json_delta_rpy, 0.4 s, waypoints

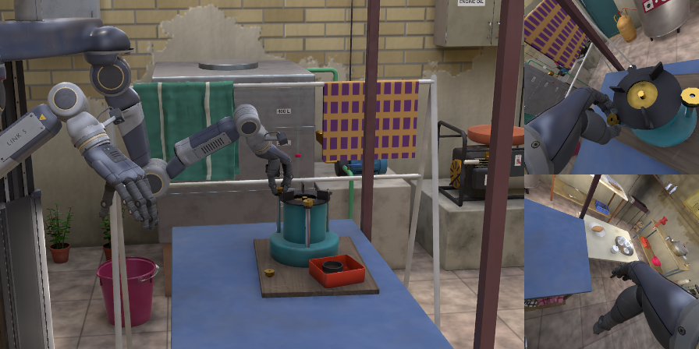R 462 -204 331, 0 0 -100, 100 0 0, 96, tips 15 -12 123, 21 106 124, 4 106 125, -13 107 122, -28 104 102. L 425 493 202, -1 -1 -100, -25 -97 1, 19, tips 16 -30 124, 24 -63 125, 7 -64 125, -10 -40 65, -21 -39 59. Base. Camera 1268 -1162 735, -46 85 -26, 88 48 -1

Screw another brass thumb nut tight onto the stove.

{"right": {"position": {"x": -0.2, "y": -0.1, "z": 0.1}, "rotation": {"roll": 0.0, "pitch": -0.1, "yaw": 0.0}}, "left": {"position": {"x": -0.3, "y": -1.1, "z": -0.6}, "rotation": {"roll": 0.2, "pitch": -0.5, "yaw": -50.5}, "grip": 0.03, "thumb": {"thumb_x": 0.8, "thumb_y": -10.9, "thumb_z": -2.7}, "index": {"index_x": -1.0, "index_y": 5.1, "index_z": -1.2}, "middle": {"middle_x": -0.5, "middle_y": 5.3, "middle_z": -1.8}, "ring": {"ring_x": 0.0, "ring_y": 0.0, "ring_z": -4.1}, "little": {"little_x": 1.1, "little_y": -1.0, "little_z": -4.1}}}
